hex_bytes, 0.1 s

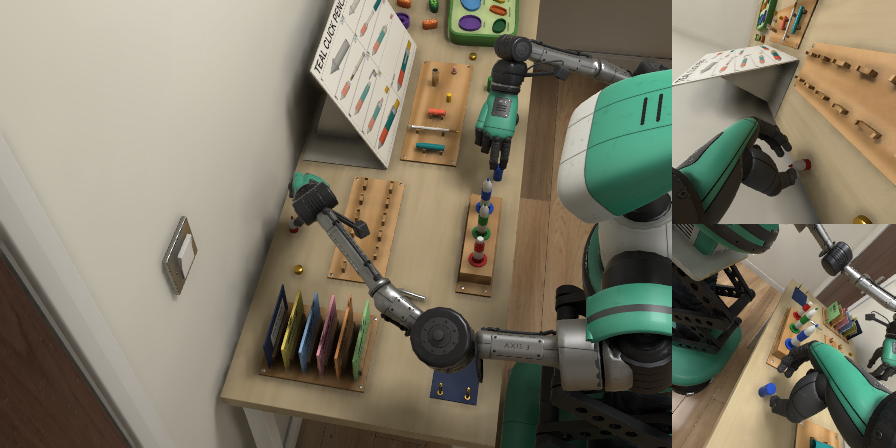R 268 1225 1134, 0 100 -1, -31 -1 -95, 36, tips 15 22 124, 24 72 125, 7 72 125, -10 40 66, -22 39 60. L -145 1235 1007, -46 88 15, -31 0 -95, 25, tips 15 -27 124, 24 -67 125, 6 -66 125, -10 -41 66, -21 -39 60. Base. Camera 1298, -5 78 62, 100 6 0

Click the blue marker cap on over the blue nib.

80680380C800800800A1A800800800800800800800800800800800800800800800800800800800800800BED800800800800800800800800800800800800800800800800800800
